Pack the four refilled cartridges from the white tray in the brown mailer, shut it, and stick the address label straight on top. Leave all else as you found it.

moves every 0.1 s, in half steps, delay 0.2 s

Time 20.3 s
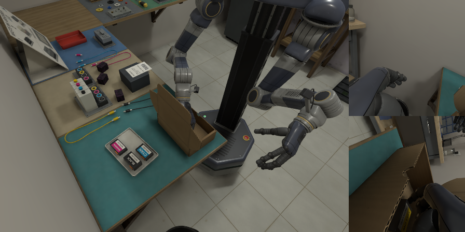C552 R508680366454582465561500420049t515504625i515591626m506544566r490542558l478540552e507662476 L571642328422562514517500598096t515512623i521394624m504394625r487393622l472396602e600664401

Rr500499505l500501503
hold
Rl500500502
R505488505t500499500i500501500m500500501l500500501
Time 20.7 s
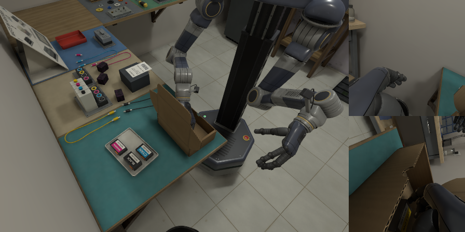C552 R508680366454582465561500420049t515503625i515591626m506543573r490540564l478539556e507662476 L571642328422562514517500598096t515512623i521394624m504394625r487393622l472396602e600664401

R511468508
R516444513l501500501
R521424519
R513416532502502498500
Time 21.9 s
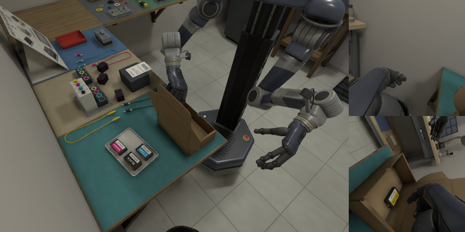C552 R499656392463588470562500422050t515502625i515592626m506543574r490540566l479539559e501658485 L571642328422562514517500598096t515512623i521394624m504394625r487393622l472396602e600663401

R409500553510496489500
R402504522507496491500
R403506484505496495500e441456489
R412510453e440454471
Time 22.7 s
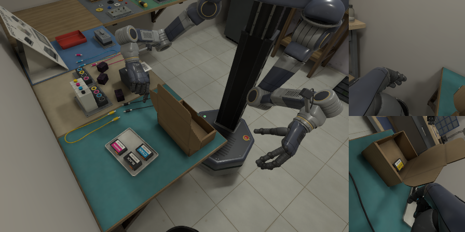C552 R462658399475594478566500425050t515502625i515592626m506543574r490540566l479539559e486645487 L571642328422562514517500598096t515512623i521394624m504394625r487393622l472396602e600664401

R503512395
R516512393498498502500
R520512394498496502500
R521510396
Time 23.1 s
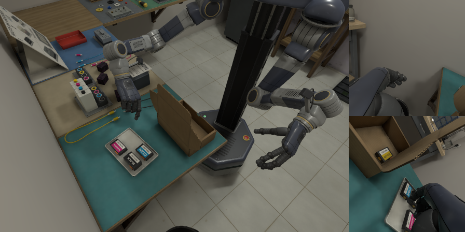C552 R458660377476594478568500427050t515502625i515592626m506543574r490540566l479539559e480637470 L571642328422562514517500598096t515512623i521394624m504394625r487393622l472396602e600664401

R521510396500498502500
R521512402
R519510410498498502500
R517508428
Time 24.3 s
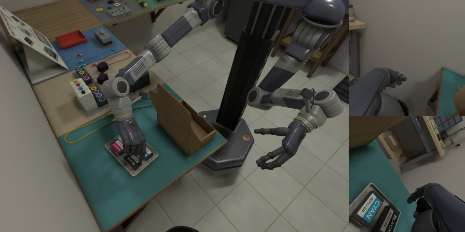C552 R465665336476594476570500429050t515502625i515592626m506543574r490540566l479539559e486623435 L571642328422562514517500598096t515512623i521394624m504394625r487393622l472396602e600664401

R493544495500498502500
R494540497
R500534498
R502528500
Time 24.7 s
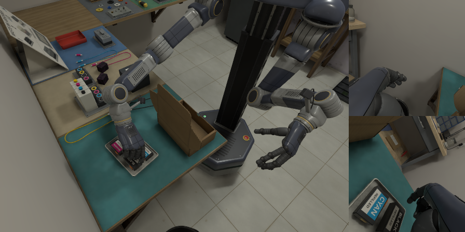C552 R463672334476594476571500430050t515502625i515592626m506543574r490540566l479539559e489623432 L571642328422562514517500598096t515512623i521394624m504394625r487393622l472396602e600664401

R504516503
hold
hold
Rt500503500i500497500
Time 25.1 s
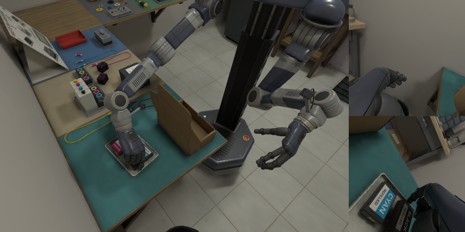C552 R463678334476594476571500430050t515502625i515592626m506543574r490540566l479539559e491623430 L571642328422562514517500598096t515512623i521394624m504394625r487393622l472396602e600664401

R501498504t500511500i500489500
Rt500504500i500499500
Rt500505500i500496500m500500499r500500499
Rt501510500i501490500m500500497r500500497l500501498
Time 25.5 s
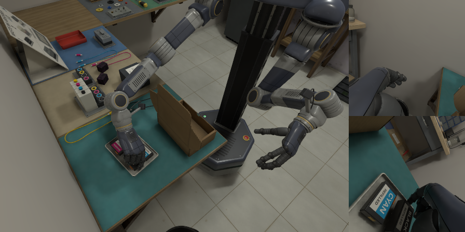C552 R463678334476594476571500430042t515508625i515586626m506543574r490540566l479539559e491623430 L571642328422562514517500598096t515512623i521394624m504394625r487393622l472396602e600664401

Rt501516499i501483499l501500497
Rm500500497r500500497l501501497
Rt500517498i501483498m500500497r500500497l501501498
Rt500518498m500500497r500500497l500500498
Rm500500497r500500497l500500498
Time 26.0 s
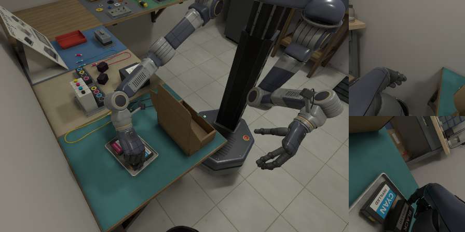C552 R463678334476594476571500430040t515509625i515585626m506543571r490540562l479540556e491623430 L571642328422562514517500598096t515512623i521394624m504394625r487393622l472396602e600664401

Rt501518498m500500497r500500497l500500498
hold
Rm500500497r500501498l500501498
hold
R503496505
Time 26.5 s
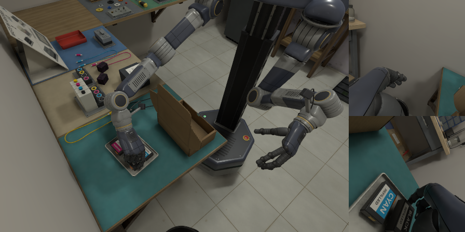C552 R463678334476594476571500430039t515510624i515585625m506543566r490540558l479540553e491623430 L571642328422562514517500598096t515512623i521394624m504394625r487393622l472396602e600664401

Rm500501498r499501499l500501499
hold
hold
R502478502r500502499
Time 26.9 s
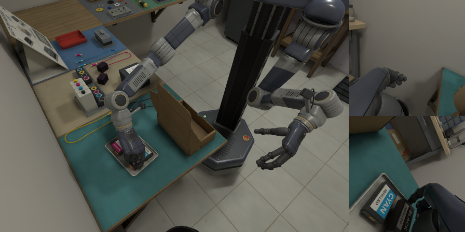C552 R463678334476594476571500430040t515510624i515585625m506544563r490541557l478541551e490624430 L571642328422562514517500598096t515512623i521394624m504394625r487393622l472396602e600664401

R501458504e485484504
R500438512
R498430528
R493444558500502500500
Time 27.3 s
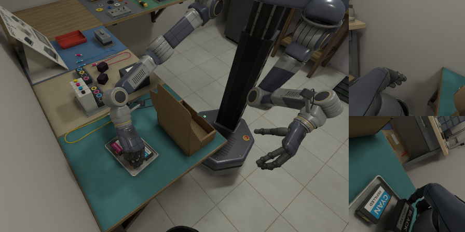C552 R463673334475594476571500430040t515510624i515585625m506544563r490543556l478542551e489623431 L571642328422562514517500598096t515512623i521394624m504394625r487393622l472396602e600664401

R489466589
R487482603500502498500
R486488605500504498500
R486492605e487532587
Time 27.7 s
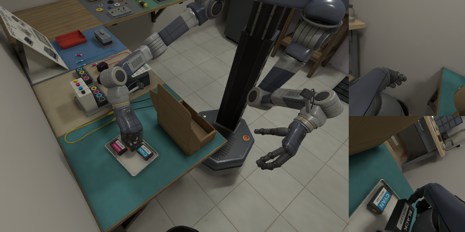C552 R461662349475594476570501429040t515510624i515585625m506544563r490543556l478542551e482627444 L571642328422561514518500598096t515512623i521394624m504394625r487393622l472396602e600664401

R488492605
R488490605500502500500
R493490604500504500500
R503490604
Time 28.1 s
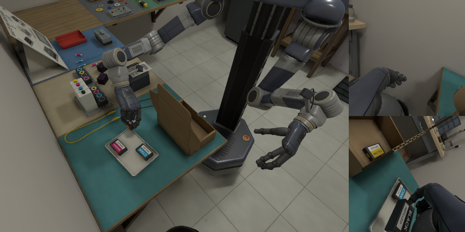C552 R458660371475594476569500428040t515510624i515585625m506544563r490543556l478542551e479635464 L571642328422562514517500598096t515512623i521394624m504394625r487393622l472396602e600664401

R515490603502502498500e522528572
R534488596502504498500e528530569
R554488589e539534562
R572488573502502498500e545536549
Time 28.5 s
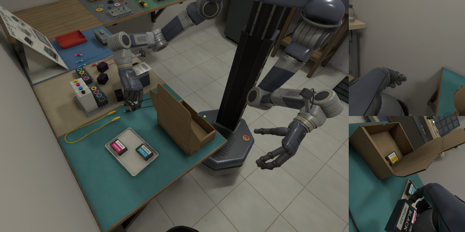C552 R459658394474594477567500426040t515510624i515585625m506544563r490543556l478542551e483642481 L571642328422562514517500598096t515512623i521394624m504394625r487393622l472396602e600664401

R585490557502502498500e547536535
R595492528502502498500e542534516
R601496499500504498500e533528499
R596500468500504500500
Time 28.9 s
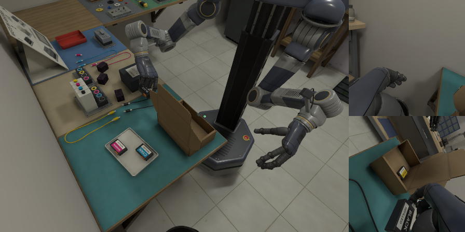C552 R475656408474594478565500424040t515510624i515585625m506544563r490543556l478542551e493650493 L571642328422562514517500598096t515512623i521394624m504394625r487393622l472396602e600664401

R587502446
R581504431500502498500
R574504424
R572506424500502500500
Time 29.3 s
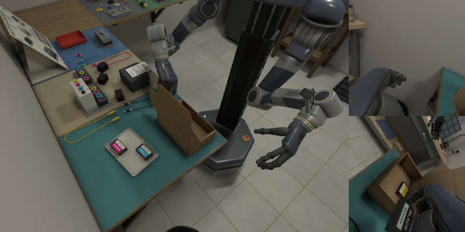C552 R495656400473594478564500423040t515510624i515585625m506544563r490543556l478542551e497655489 L571642328422562514517500598096t515512623i521394624m504394625r487393622l472396602e600664401

R570506425500504500500
R565504433
R555504441
R541502457e492486458
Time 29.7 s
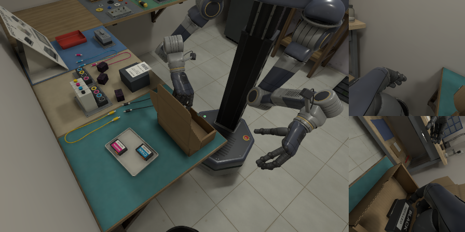C552 R510657383473594480562501421040t515510624i515585625m506544563r490543556l478542551e494653475 L571642328422562514517500598096t515512623i521394624m504394625r487393622l472396602e600664401

R526500472498502500500
R514500486
hold
hold
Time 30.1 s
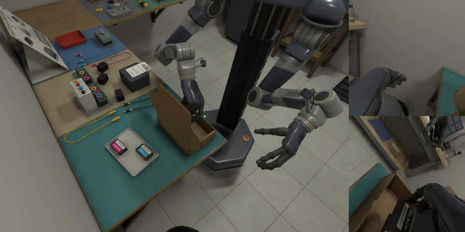C552 R518658375473594480561500421040t515510624i515585625m506544563r490543556l478542551e492650465 L571642328422562514517500598096t515512623i521394624m504394625r487393622l472396602e600664401

hold
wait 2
R500500500
hold
R500500502
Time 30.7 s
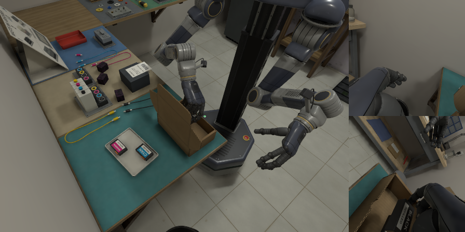C552 R519658374473594479561500421040t515510624i515585625m506544563r490543556l478542551e492651464 L571642328422562514517500598096t515512623i521394624m504394625r487393622l472396602e600664401

hold
hold
R500520500
R496542499
R494556499
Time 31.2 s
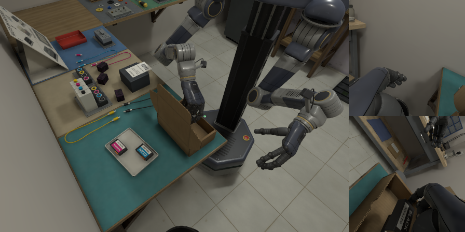C552 R518658374473594479561500421040t515510624i515585625m506544563r490543556l478542551e492651465 L571642328422562514517500598096t515512623i521394624m504394625r487393622l472396602e600664401

R494560499500502502500
R498554500
R500542500
R500532502
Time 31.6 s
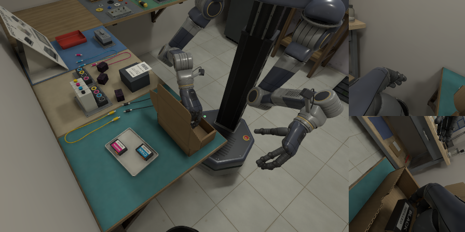C552 R517670374472594480560500420040t515510624i515585625m506544563r490543556l478542551e498656470 L571642328422562514517500598096t515512623i521394624m504394625r487393622l472396602e600664401

R502526502t500513499i501487499
R502516502t500504500i500495500
Rt500499500i500501500
Rt500498500i500502500
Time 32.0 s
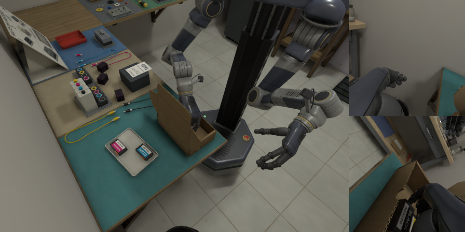C552 R517678374472594480560501420040t515510624i515585625m506544563r490543556l478542551e502659473 L571642328422562514517500598096t515512623i521394624m504394625r487393622l472396602e600664401

Rt500497500i500503500
Rt500496500i500504500
Rt500496500m500499505r500498503l501498502
Rm500500506r500497504l501497503
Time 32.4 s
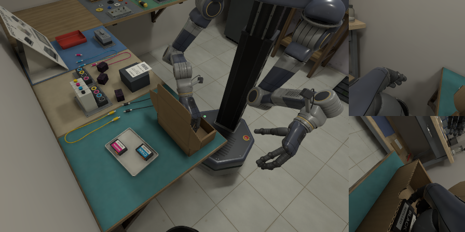C552 R517679373472594480560501420044t515507624i515588625m506544563r490543556l478542551e503659473 L571642328422562514517500598096t515512623i521394624m504394625r487393622l472396602e600664401

Rm500500506r500498506l500499504
Rm500500506l500499503
Rm500499505r500500502
Rr500500502l500500502
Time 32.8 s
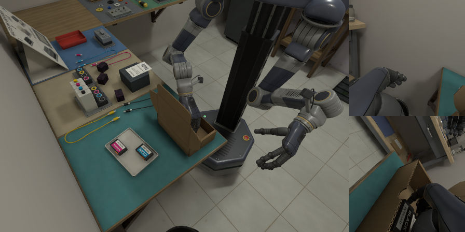C552 R517679374472594480560501420049t515503624i515591625m506544569r490540560l479539554e503659473 L571642328422562514517500598096t515512623i521394624m504394625r487393622l472396602e600664401

Rm500500502r500500502l501500502
R502496502r500500502
R504478503r500500502l501500502
R504456503r500500502e474482484
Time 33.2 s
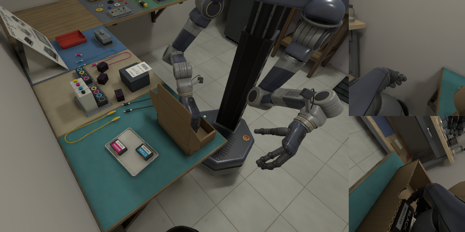C552 R517679374472594480560501420049t515503624i515591625m506543574r490540564l479539557e502659473 L571642328422562514517500598096t515512623i521394624m504394625r487393622l472396602e600664401

R503432507e463472476
R500418514l500500501e461470476
R483426534495498503500e471478502
R462442555493498507500i500499500
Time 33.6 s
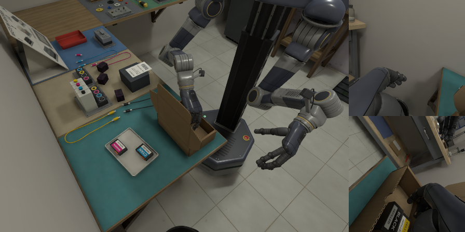C552 R517667374472594479560500420049t515503624i515591625m506543574r490540566l479539559e498656470 L571642328422562514517500598096t515512623i521394624m504394625r487393622l472396602e600664401

R445466571492498511500
R436486577492496511500
R432494579492496511500
R432496579492496511500
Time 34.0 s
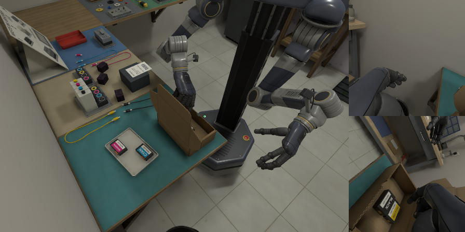C552 R508657386467591474561500421048t515503624i515590625m506543574r490540566l479539560e495654476 L571642328422561514517500598096t515512623i521394624m504394625r487393622l472396602e600664401

R430496577492498511500
R427498572492498511500e540508558
R417500556492496511500
R408502535495496509500
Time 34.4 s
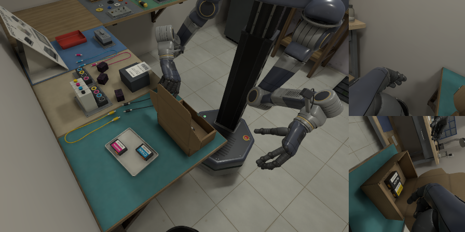C552 R492655403461586467563499423048t515503624i515590625m506543574r490540566l479539560e505659493 L571642328422562514517500598096t515512623i521394624m504394625r487393622l472396602e600664401

R405506502497496508500
R407510472
R417512447500498502500
R429512431500496502500
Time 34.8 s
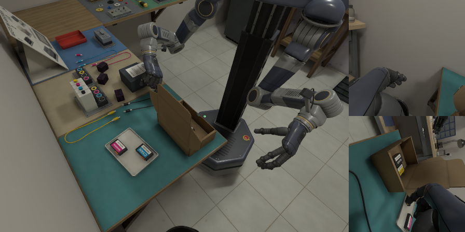C552 R472656407457582462566500425048t515503624i515590625m506543574r490540566l479539560e505657499 L571642328422562514517500598096t515512623i521394624m504394625r487393622l472396602e600664401

R443512419
R454514412498498502500e448464444
R467518406498498500500
R478520404500496500500
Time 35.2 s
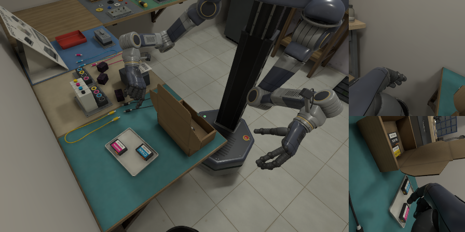C552 R457659391458582462568501426048t515503624i515590625m506543574r490540566l479539560e491649491 L571642328422562514517500598096t515512623i521394624m504394625r487393622l472396602e600664401

R486520401
R492518402498498502500
R495516410498498502500
R497516423
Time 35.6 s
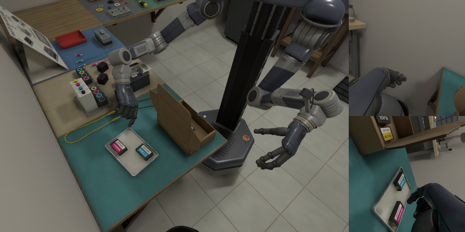C552 R451664370459582461570500428048t515503624i515590625m506543574r490540566l479539560e483642475 L571642328422562514517500598096t515512623i521394624m504394625r487393622l472396602e600664401

R498512443500498502500
R500508462
R503504480
hold
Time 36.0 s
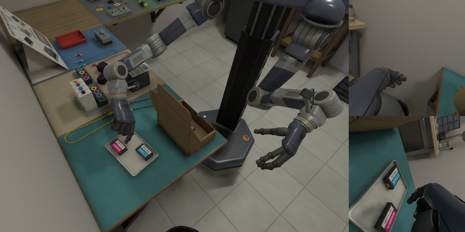C552 R450667355459582460571501429048t515503624i515590625m506543574r490540566l479539560e481637461 L571642328422562514517500598096t515512623i521394624m504394625r487393622l472396602e600664401

hold
hold
hold
hold
hold
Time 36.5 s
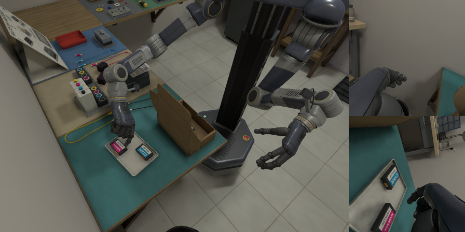C552 R450667353459582460571501429048t515503624i515590625m506543574r490540566l479539560e481636459 L571642328422562514517500598096t515512623i521394624m504394625r487393622l472396602e600664401

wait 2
R497516495
R492532489e502496484
R490538486498498500500
R491536491
R495532495
